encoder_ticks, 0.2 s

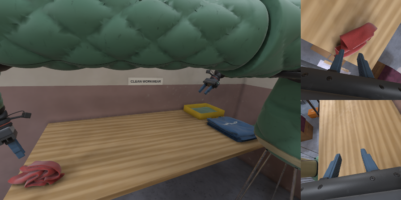R joints 82 60 -92 116 114 -49 -47, 680 -149 329, 0 70 -71, 100 0 0, 49. L joints 90 80 -123 61 124 -76 -99, 564 915 129, -12 -34 -93, -92 -32 24, 34. Torso joints 832. Base. Camera -72 637 531, 87 -40 -28, -40 -91 7
2980,2732,1005,3372,3339,1495,1516,49,3069,2962,645,2740,3456,1179,925,34,832,0,0,2048

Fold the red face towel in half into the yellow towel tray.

2980,2732,1005,3372,3340,1495,1515,49,3041,2936,647,2690,3511,1142,970,34,832,0,0,2048
